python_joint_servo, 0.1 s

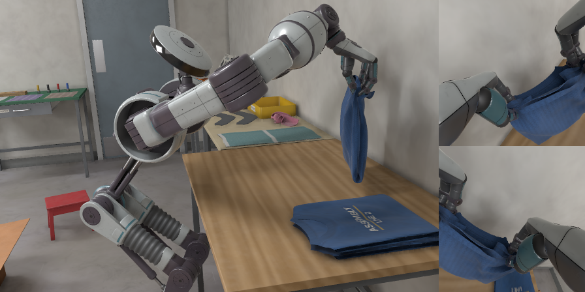R joints 153 36 -86 100 79 -89 64, 779 -61 371, 4 1 -100, 100 -1 3, 0, tips 22 45 153, 30 64 155, 8 62 155. L joints 145 43 -75 102 -104 93 -124, 778 145 368, 4 0 -100, -100 0 -4, 0, tips 23 -46 153, 31 -67 155, 3 -60 154. Torso joints 267. Base. Camera 678 -1487 608, -24 93 -28, 97 24 -5
right.servo_j([2.671, 0.625, -1.494, 1.738, 1.385, -1.545, 1.120])
right.gripper.move(0.000)
right.move_thumb(0.022, 0.045, 0.153)
right.move_index(0.030, 0.064, 0.155)
right.move_middle(0.008, 0.062, 0.155)
left.servo_j([2.535, 0.755, -1.314, 1.776, -1.821, 1.625, -2.164])
left.gripper.move(0.000)
left.move_thumb(0.023, -0.046, 0.153)
left.move_index(0.031, -0.067, 0.155)
left.move_middle(0.003, -0.060, 0.154)
torso.move(0.267)
base.move(0.000, 0.000, 0.000)

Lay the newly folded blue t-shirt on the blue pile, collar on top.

right.servo_j([2.672, 0.625, -1.494, 1.738, 1.386, -1.546, 1.121])
right.move_thumb(0.026, 0.082, 0.136)
right.move_index(0.028, 0.041, 0.143)
right.move_middle(0.007, 0.048, 0.147)
left.servo_j([2.535, 0.755, -1.313, 1.777, -1.820, 1.626, -2.164])
left.move_thumb(0.026, -0.082, 0.136)
left.move_index(0.028, -0.041, 0.143)
left.move_middle(0.007, -0.049, 0.148)
